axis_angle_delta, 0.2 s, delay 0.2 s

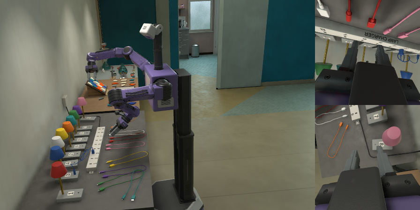R 532 -469 1152, 6 64 -77, 99 -15 -5, 40. L 410 38 893, 77 9 -64, -11 99 0, 40. Base. Camera 385 1820 1757, -16 -92 -36, -98 19 -4

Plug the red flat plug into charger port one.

right position: 0.0 0.0 0.0
left position: -0.1 0.0 -0.9; rotation: -0.05 -0.48 -0.88 0.5
base: 0.0 0.0 0.0
